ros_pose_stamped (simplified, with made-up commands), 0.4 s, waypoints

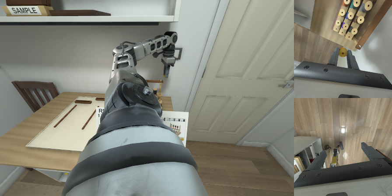R 387 -314 264, 0 0 -100, 0 -100 0, 110. L 285 665 303, 0 0 -100, 3 100 0, 25. Base. Head 80 37. Camera 55 85 572, 14 79 -60, 98 -18 0
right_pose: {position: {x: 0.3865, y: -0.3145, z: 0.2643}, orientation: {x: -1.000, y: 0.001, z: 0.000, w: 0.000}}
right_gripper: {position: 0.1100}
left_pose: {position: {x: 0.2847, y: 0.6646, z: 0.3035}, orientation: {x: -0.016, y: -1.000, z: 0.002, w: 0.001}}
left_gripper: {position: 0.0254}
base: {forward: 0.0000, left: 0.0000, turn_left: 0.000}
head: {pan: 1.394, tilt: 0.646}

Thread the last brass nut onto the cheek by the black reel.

right_pose: {position: {x: 0.3866, y: -0.3144, z: 0.2643}, orientation: {x: -1.000, y: 0.001, z: 0.000, w: 0.000}}
left_pose: {position: {x: 0.2813, y: 0.7227, z: 0.2911}, orientation: {x: 0.097, y: -0.995, z: 0.000, w: -0.002}}
left_gripper: {position: 0.0154}
base: {forward: -0.0002, left: 0.0000, turn_left: 0.000}
